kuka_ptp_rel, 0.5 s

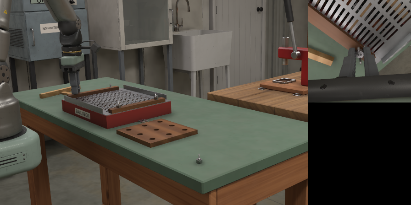R joints -33 16 -3 125 1 39 74, 386 198 68, 0 0 -100, -71 -70 0, 13. Torso joints 505. Base. Camera -276 -1129 369, 58 78 -24, 79 -61 -5

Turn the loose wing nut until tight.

PTP_REL {A1 -10.84, A2 0.67, A3 -12.39, A4 -0.08, A5 6.12, A6 0.32, A7 58.24}
GRIP(0.0)
